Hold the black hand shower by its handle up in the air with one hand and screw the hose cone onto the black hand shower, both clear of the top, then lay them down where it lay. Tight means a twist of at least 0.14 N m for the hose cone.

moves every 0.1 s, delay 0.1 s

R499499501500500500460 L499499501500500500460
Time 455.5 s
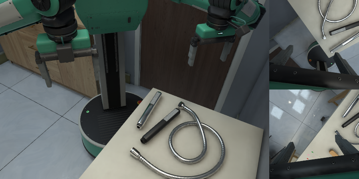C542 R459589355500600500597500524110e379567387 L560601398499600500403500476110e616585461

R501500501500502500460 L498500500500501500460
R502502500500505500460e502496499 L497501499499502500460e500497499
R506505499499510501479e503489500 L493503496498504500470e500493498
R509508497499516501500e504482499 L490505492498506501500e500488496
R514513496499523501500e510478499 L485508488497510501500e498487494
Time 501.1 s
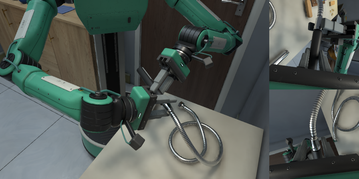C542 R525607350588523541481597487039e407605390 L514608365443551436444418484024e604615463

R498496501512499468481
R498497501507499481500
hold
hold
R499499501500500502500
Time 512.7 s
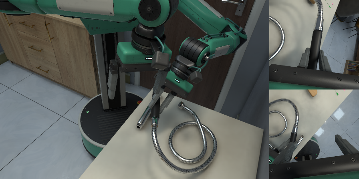C542 R498589343482598495408481466110e424541387 L515625364447574459415452524024e603608455

L502528500497523476500
L502528500497524476500
L503527500496523478500
L502525500497519482500
L501522501498513487500e491497490
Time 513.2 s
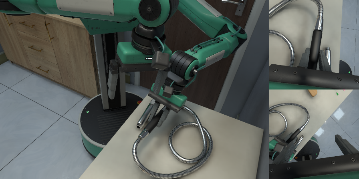C542 R498589344482598495408481465110e424541387 L516640363465590472420487559024e597603446

L500517500499507493500e494499494
L500513500
L499508501
L499504501
L499501501
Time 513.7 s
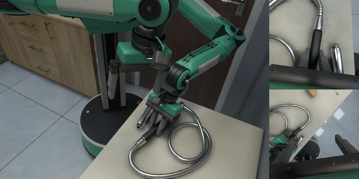C542 R498589344482598495408481465110e424541387 L517650363475594475430500571024e595603444

L499500501
hold
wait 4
R500499501
hold
R499499501
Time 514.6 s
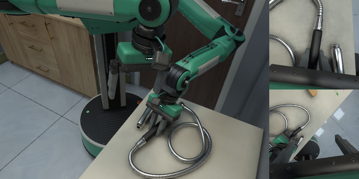C542 R498589343482598495408481465110e424541387 L517651363475594475430500571024e595603444

hold
L499499501500500500522
hold
hold
hold
L500498501
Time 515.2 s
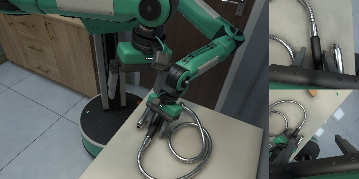C542 R498589343482598495408481465110e424541387 L517651363475594475430500571046e595603444

L500491501
L500480502
L501465503
L503454504500500500540
L504449505500500500540
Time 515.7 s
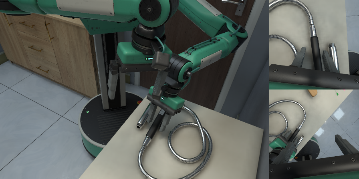C542 R498589343482598495408481465110e424541387 L517641364475594475430500571046e596600443

L504449506500500500540e506475496
L503460506500500500535
L502472504
L501487502
L500495501
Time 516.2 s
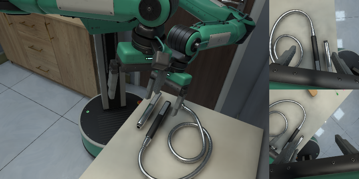C542 R498589344482598495408481465110e424541387 L519621366475593475430501571106e599590442

hold
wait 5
L499500501
hold
hold
hold
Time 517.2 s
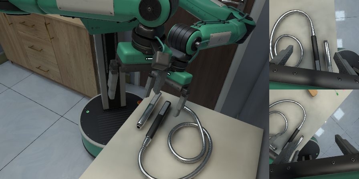C542 R498589343482598495408481465110e424541387 L520621366475593475430500571110e599590442

hold
hold
hold
hold
hold
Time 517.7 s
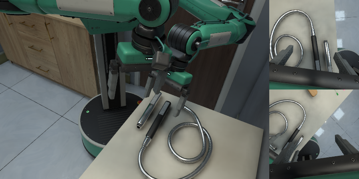C542 R498589343482598495408481465110e424541387 L520621366475593475430500571110e599590442

hold
hold
hold
hold
hold
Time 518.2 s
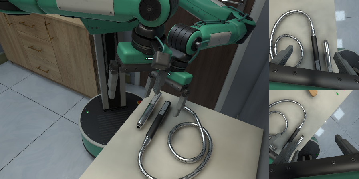C542 R498589343482598495408481465110e424541387 L520621366475593475430500571110e599590442

done
